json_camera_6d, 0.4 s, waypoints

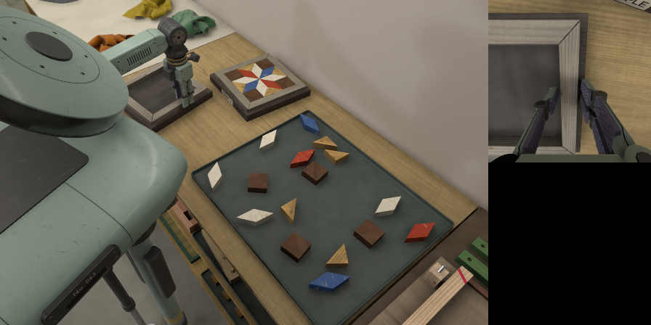R -210 -225 1291, 0 65 76, 72 53 -45, 37. Base. Camera 882, -1 -65 -76
{"arm": {"position": [-0.210, -0.225, 1.291], "rotation": [0.694, -0.549, 0.465, 0.719, 0.526, -0.453], "gripper": 0.037}, "base": [0.000, 0.000, 0.000]}

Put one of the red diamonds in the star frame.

{"arm": {"position": [-0.211, -0.225, 1.291], "rotation": [0.694, -0.550, 0.465, 0.720, 0.526, -0.453], "gripper": 0.032}, "base": [0.000, 0.000, 0.000]}
